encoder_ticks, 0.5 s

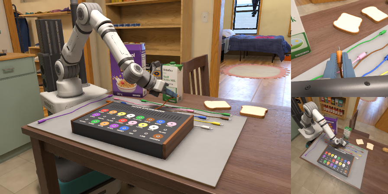R joints -7 39 99 86 48 40, 683 244 77, 31 79 -53, 95 -26 17, 10. Torso joints 341. Base. Camera 1381 -497 392, -74 61 -30, 64 77 -3
1968,2495,3171,3022,2598,2506,10,341,0,0,2048

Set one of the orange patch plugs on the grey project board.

1905,2447,3266,3545,2336,2353,1,341,0,0,2048
